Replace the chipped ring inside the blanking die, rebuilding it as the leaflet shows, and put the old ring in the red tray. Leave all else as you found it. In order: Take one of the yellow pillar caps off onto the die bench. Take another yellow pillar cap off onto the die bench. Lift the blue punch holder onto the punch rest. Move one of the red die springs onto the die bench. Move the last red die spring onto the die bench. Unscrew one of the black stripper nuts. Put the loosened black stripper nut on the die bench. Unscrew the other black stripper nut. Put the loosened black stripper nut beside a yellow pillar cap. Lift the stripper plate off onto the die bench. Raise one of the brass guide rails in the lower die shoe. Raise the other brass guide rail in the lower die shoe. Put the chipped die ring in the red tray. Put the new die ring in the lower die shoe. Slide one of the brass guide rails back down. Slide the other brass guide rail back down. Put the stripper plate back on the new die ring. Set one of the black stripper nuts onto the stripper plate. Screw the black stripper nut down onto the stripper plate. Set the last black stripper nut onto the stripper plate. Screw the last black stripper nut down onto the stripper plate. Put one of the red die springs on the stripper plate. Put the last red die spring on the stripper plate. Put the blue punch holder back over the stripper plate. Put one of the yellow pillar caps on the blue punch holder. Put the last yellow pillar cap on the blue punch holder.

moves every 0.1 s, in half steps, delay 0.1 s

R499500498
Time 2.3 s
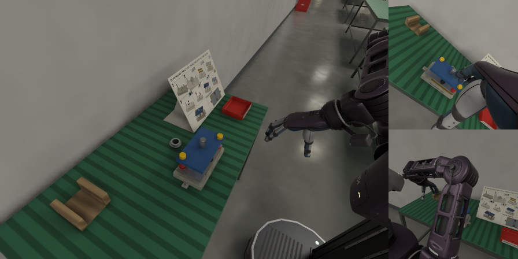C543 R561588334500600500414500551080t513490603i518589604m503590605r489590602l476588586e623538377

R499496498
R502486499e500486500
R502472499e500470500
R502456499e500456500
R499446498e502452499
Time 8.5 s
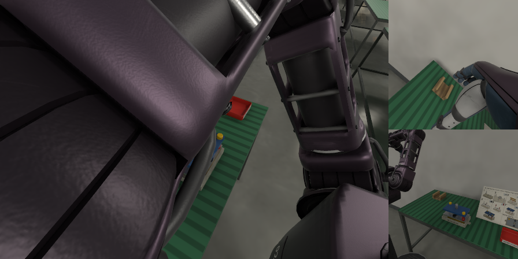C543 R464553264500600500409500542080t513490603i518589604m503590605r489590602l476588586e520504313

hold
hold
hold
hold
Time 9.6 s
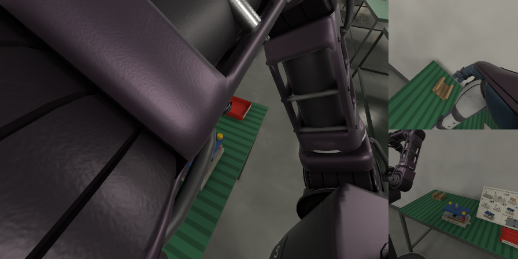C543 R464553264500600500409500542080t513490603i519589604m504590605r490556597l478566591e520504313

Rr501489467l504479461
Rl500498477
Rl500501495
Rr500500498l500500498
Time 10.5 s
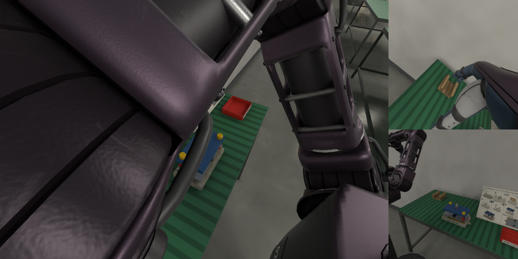C543 R465555263503599489411507544080t513489603i520589604m505590605r491534555l482533550e520505316

R515504463407534471500e495534570
R516488461394544463500e496544581
R509466466380556451500e500554592
R498444483368568437500e506566600
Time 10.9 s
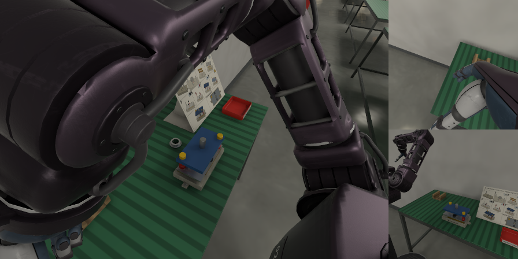C543 R468555254511575435426550545080t513489603i520589604m505590605r491534555l482533550e519510328

R478424511357578422500e515578605
R457414550350586409500e525590605
R433416598343592396500e536598604
R416438648340594386500
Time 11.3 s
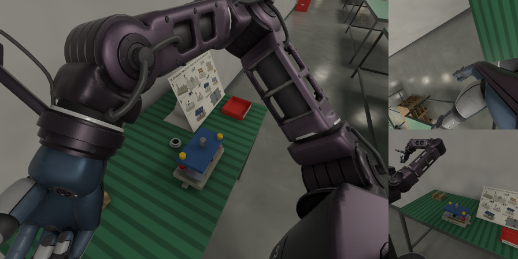C543 R463539254481492402478598496080t513489603i520589604m505590605r491534555l482533550e522524348

R408478693337592380500
R414530729334592378500
R436584747336592382500
R469636751336594388500
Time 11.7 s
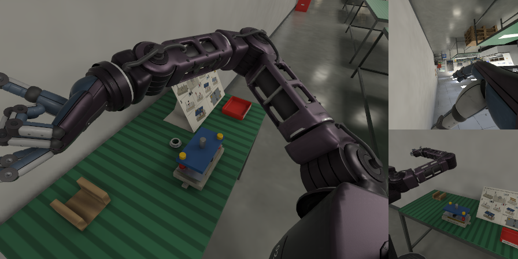C543 R444532292411463474510541409080t513489603i520589604m505590605r491534555l482533550e532544365

R511676738343596396500
R553698711355598406500e598568528
R592702672370598415500
R619692633387598424500
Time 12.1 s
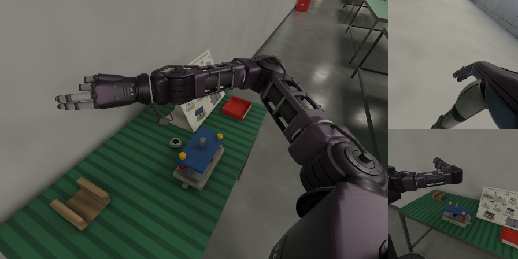C543 R444566341417543536446455429080t513489603i520589604m505590605r491534555l482533550e551561374

R635676600402594431500
R638648568420586440500
R630620543436574448500
R614590525453560457500
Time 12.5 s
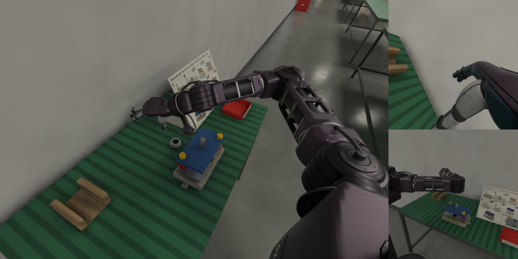C543 R470602362471593522406468509080t513489603i520589604m505590605r491534555l482533550e568567375

R588562512465546467500
R559538504479532478500
R531520500490516487500
hold
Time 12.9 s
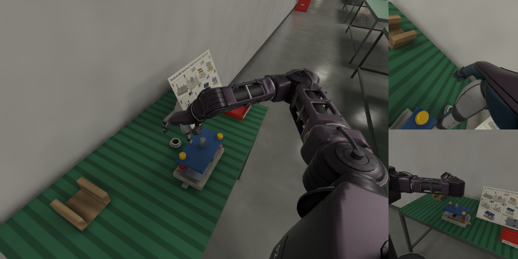C543 R489616365497600501411497545080t513489603i520589604m505590605r491534555l482533550e576568374

R501500498
hold
hold
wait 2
R498498496
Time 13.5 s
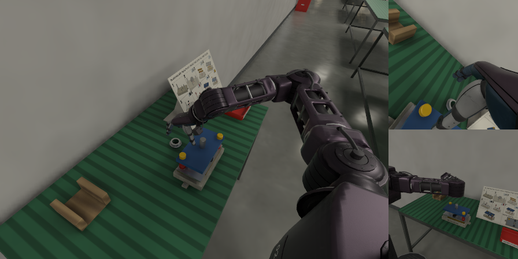C543 R491617365500600500412500547080t513489603i520589604m505590605r491534555l482533550e576568374

hold
hold
hold
R501524498t500505501i500493501m500494500
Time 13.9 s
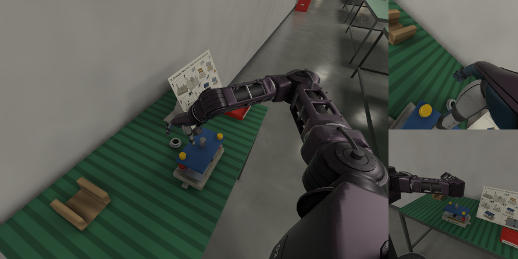C543 R491617365500600500412500547080t513489603i520589604m505590605r491534555l482533550e576568374

R501548498500502500500t500512501i500485501m500488500
R500562497t500513501i500486501m500488500
R500556497t500512500i500489500m500488500
R500536497t500512500i500491500m500488500
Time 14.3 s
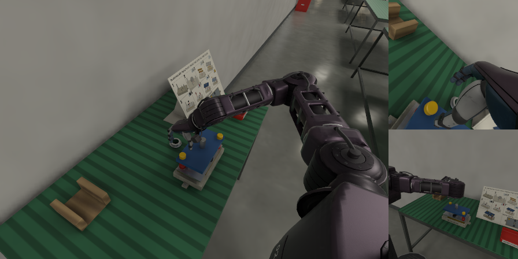C543 R491626365500600500412500548061t513502605i520574606m505578605r491534555l482533550e575570374

R500514497t500505500i500497500m500493500
Rt500505500i500496500m500495500
Rt500505500
Rt501520497i499490499m500491498r500500498l501500498
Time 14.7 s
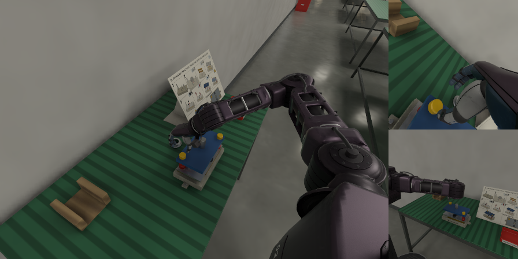C543 R491629365500600500412500548045t513510605i520568606m505568605r491534555l482533550e575571374

R503508497t500507499i500496499m500496499r500500499l501500499
R508524493t500496500i501502500m500501500r500500501
R509540492m500504501r500500501l500500501
R506548492
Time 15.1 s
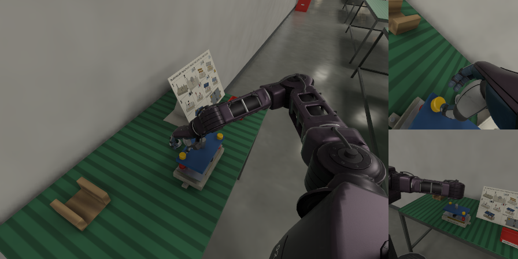C543 R492632365500600500412500548035t513517604i520564605m505565605r491534555l482533549e575572374

R503546497i500501500
R500536497
R500522497
hold
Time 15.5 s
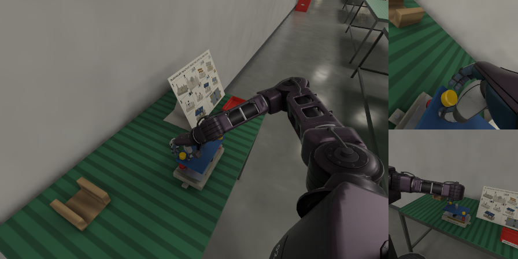C543 R492640364500600500412500548041t513512604i520566605m505566605r491534555l482533550e574574374

hold
hold
R500500500
R500496500t500506501i500494500m500494500
Rt500512500i500488500m500488500
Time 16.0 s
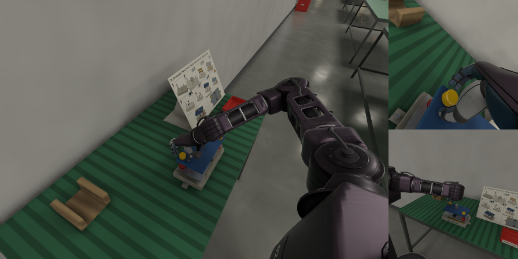C543 R492640364500600500412500548040t513513604i520566605m505566605r491534555l482533550e574575374

R500496497t500512500i500488500m500488500
Rt500502500i500499500m500499500
Rt501508498i499498499m500498499r500500499l500500499
Rt501517495i499494498m499494497r500500497l501500498
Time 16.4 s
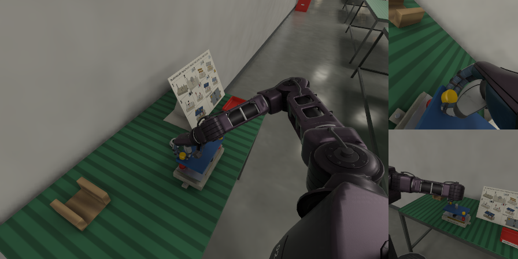C543 R493640364500600500412500548023t513521605i520556605m505557605r491534555l482533550e574574374

Rt502523492i499490497m499490496
Rt501518494i499493498m500492497l501500498
Rt501520493i499493498m500492497r500500498l501500498
Rt501519493r500500498
Rt501522492i499490497m500489496r500500498l500500498
Rr500500498l500500498
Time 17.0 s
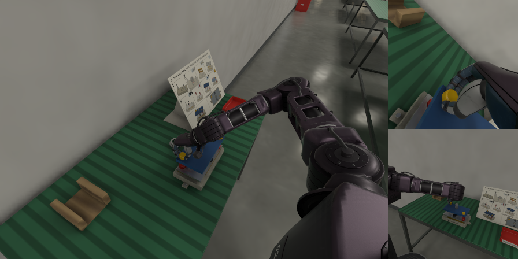C543 R493640364500600500412500548017t513524604i520554605m505555604r492533551l483533546e574575374

R497492500
R498478499r500501498l500501498
R497464495
R495456491
R486468470
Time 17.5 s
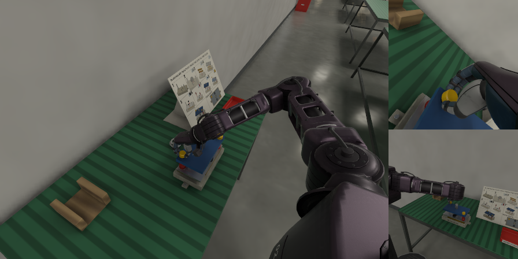C543 R492637364500600500412500548017t513524604i520553605m506555605r492534549l482534544e575574374

R473484442t503522492r500501499l500501499
R463510416
R458534406
R458550406e407544491
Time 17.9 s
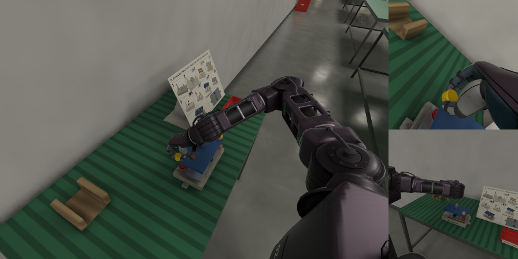C543 R488633354500600500412500548017t513524604i520553605m506555605r492535548l482534543e567575375

R458556406500498500500r499501499e405546484
R458556406
R458554406
R458554406e410554458
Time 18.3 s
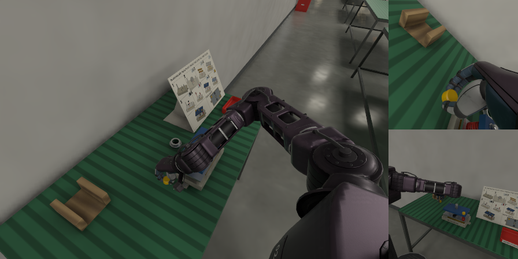C543 R479644336500600500412500547017t513524604i520553605m506555605r491536547l482535543e548585371

R458556406e404540450
R459554408e396516447
R459552410e394502440
R467554427e410496443
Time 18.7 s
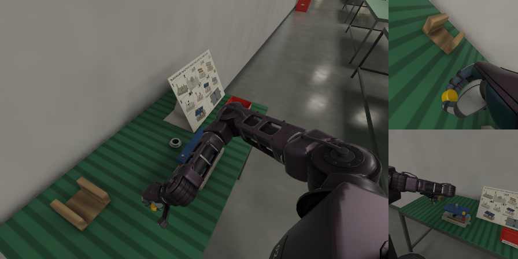C543 R471655318500600500412500547017t513524604i520553605m506555605r491536547l482535543e529593362

R479558452e444510455
R490552477e477520474
R499540492e496522486
R500524497
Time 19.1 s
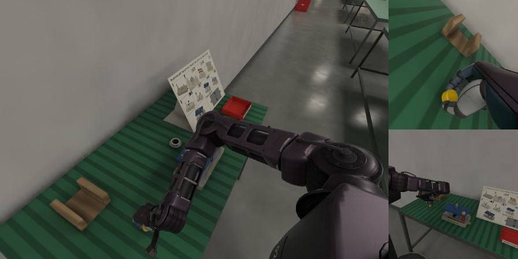C543 R466666308500600500412500547017t513524604i520553605m506555605r491536547l482535543e516594352

hold
hold
hold
Rt503517495i498493498m499491497
Rt501506498i499498499m500497499
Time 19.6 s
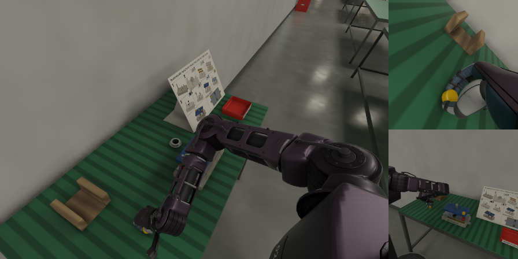C543 R466669308500600500412500547017t513524604i520553605m506555605r491536547l482535543e516596351

Rt500499500i500501500m500501500
Rt500497500i501503500m500503500
Rt500495500i501505500m500505500
Rt500488500i500512500m500511500r500499504l500500502
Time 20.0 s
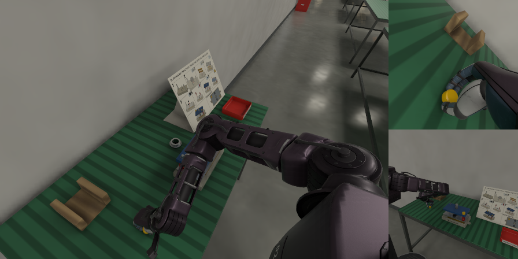C543 R466669308500600500412500547021t513522604i520555605m506557605r491536547l482535543e516596351

Rt500487500i500510500r500499503l500499502
Rt500488500m500507500r500499506l501498505
Rm500504500r500500503l500499503
Rt500500501r500500503l500500502
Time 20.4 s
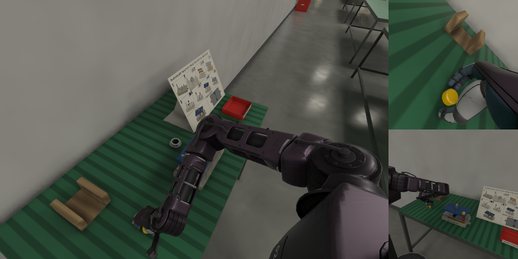C543 R466669308500600500412500547043t513510604i521566605m506566605r491535551l482533545e516596351

Rt500504501i499500501m499502501l500500501
Rt500503500r500499503l501500503
Rt501512499i499495500m500496500r500499501l501500502
Rt501520497i499491499m500491498r500500498l501500499
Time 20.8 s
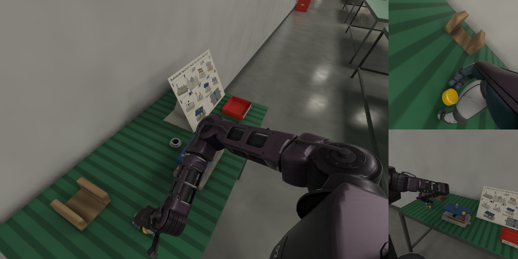C543 R466669308500600500412500547044t513511605i520566606m505569605r491534555l482533549e516596351

Rt501523495i499489498m500487497
Rt501511497i500495499m500493498
Rt499485502i501509501m500506502r500500502l500500502
Rt499481503i501511501m500508502r500499502l500500502
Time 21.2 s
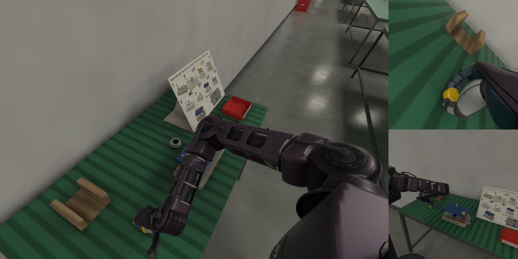C543 R466669308500600500412500547019t514527602i519558604m505560604r491534552l482533548e516596352

Rt499483502i501511501r500500502
R501484498t500495500i501507500r500500501l500500501
R502460501i500502500
R513440516t500502500i500497500m500499500e503446528
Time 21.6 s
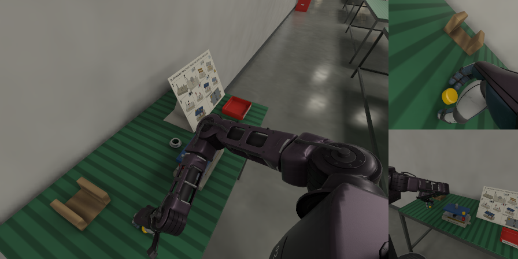C543 R466667308500600500412500547046t513510605i520570605m505567605r491534555l482533550e516596352

R531434538t500502500e520430545
R547436559i500497500e547430559
R556442571e575444566
R559444576e589444565
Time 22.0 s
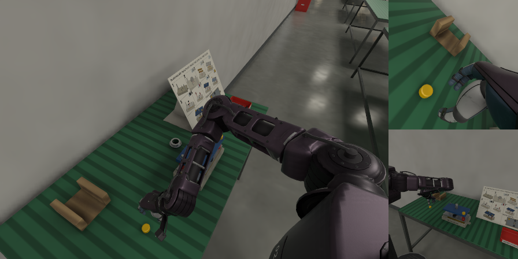C543 R473655317500600500412500547041t513512604i520567605m505566605r491534555l482533550e520585360

R561444578
R562444576
R561444578
R561444578
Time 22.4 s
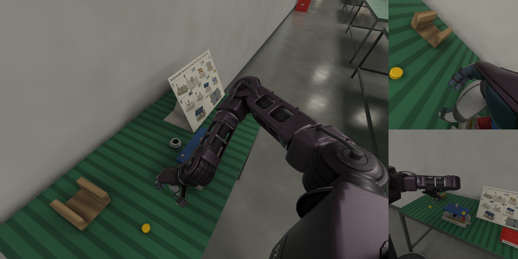C543 R484644332500600500412500547041t513512604i520567605m505566605r491534555l482533550e540575371

R561446578
R561446578
R562446579
R561450580
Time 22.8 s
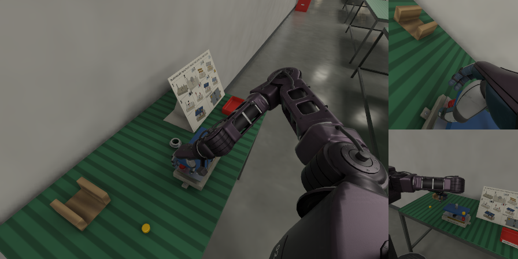C543 R496633348500600500412500547041t513512604i520567605m505566605r491534555l482533550e566568375

R563452582
R563460582
R563466584
R564478586e589520454
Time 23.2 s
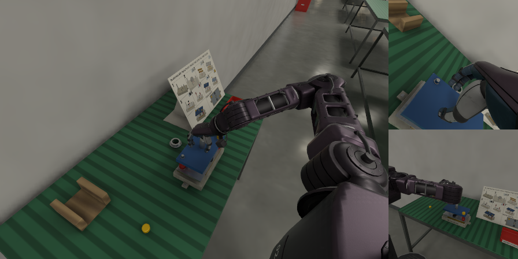C543 R509624364500600500412500547041t513512604i520567605m505566605r491534555l482533550e592568370

R566490590e575522455
R566510587
R564526586
R556536574
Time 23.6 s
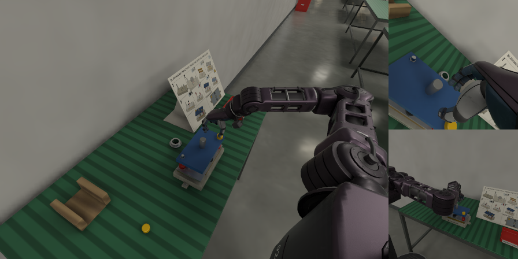C543 R522624382499600500412500547041t513512604i520567605m505566605r491534555l482533550e608572361

R543536558
R526526534
R511512514
hold
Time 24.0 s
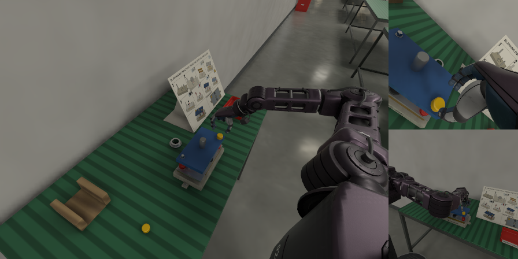C543 R530630392500600500412500547041t513512604i520567605m505566605r491534555l482533550e611572358

R498500499
hold
R498508499
R497528497
R498546496e489508507
